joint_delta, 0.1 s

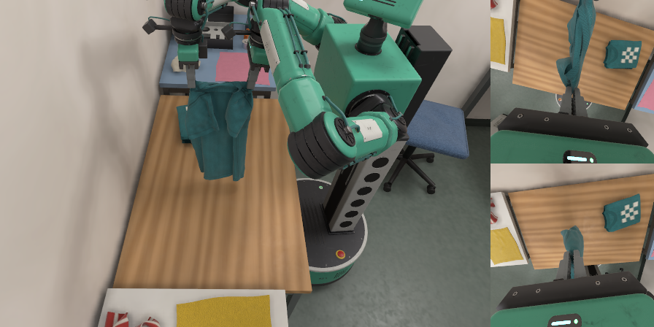R joints 121 -5 -92 57 -62 101 65, 586 130 465, 1 1 -100, -1 -100 -1, 7. L joints 125 38 -83 116 119 -101 82, 425 129 457, 16 1 -99, 0 -100 -1, 4. Torso joints 627. Base. Camera 537 876 999, -10 -64 -76, -99 9 5

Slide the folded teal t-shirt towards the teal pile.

R500500501501500498501499 L501500500500501497497496 B500500500
